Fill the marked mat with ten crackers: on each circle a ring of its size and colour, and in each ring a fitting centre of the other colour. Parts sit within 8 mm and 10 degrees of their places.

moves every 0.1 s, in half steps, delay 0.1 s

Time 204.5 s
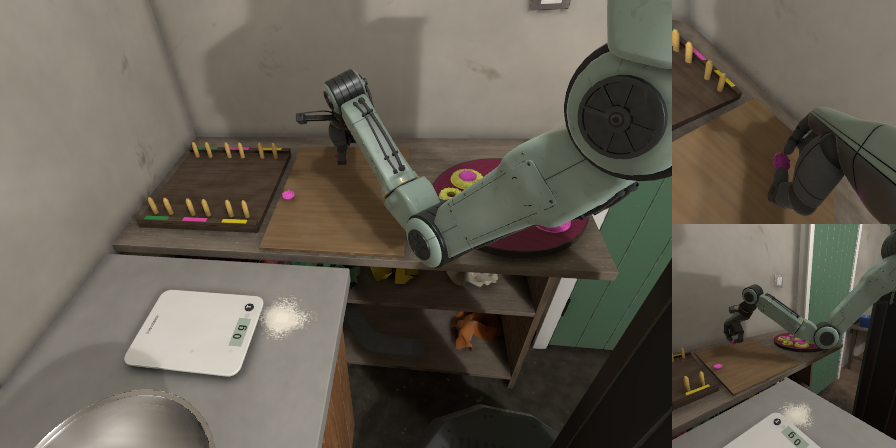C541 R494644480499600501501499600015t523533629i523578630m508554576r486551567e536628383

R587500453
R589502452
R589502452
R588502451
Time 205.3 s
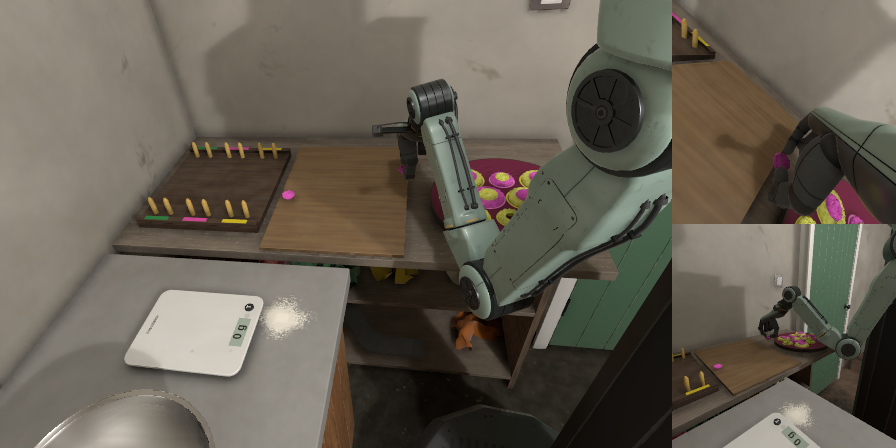C541 R532643458499600501501499600015t523533629i523578630m508555576r487551567e556640363

R585510455
R573516458
R556520468
R535522480
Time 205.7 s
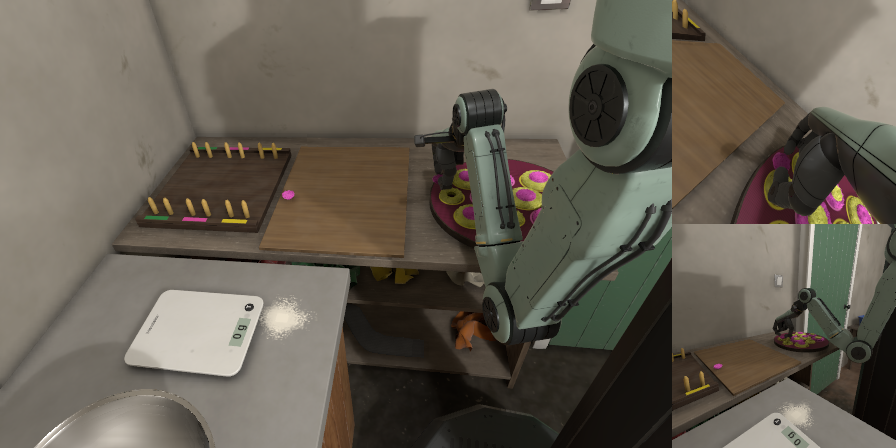C541 R551645448499600501501499600015t523533629i523578630m508555576r487551567e562644352

R517518493
R506512498
R502504499
hold
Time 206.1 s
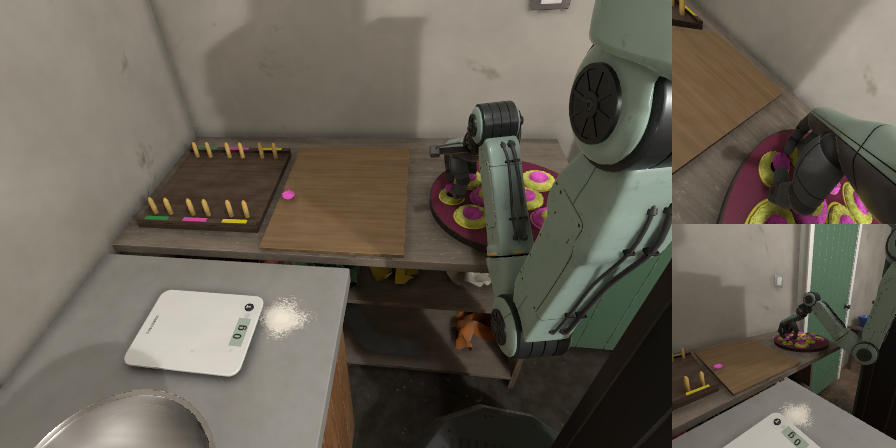C541 R556649446499600500501500600015t523533629i523578630m508555576r487551567e564644347

hold
hold
R498506501500502497500
R498514501
R500514500
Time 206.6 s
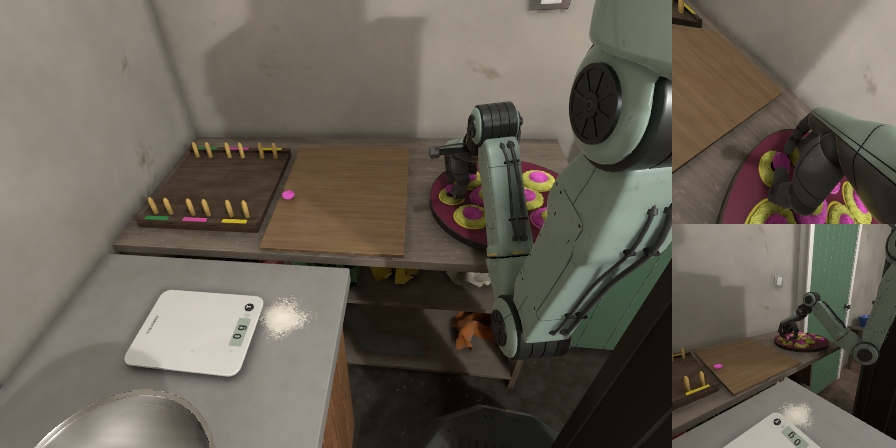C541 R556650446500600500501500600015t523533629i523578630m508555576r487551567e564644347

R500510500
R500508500
hold
hold
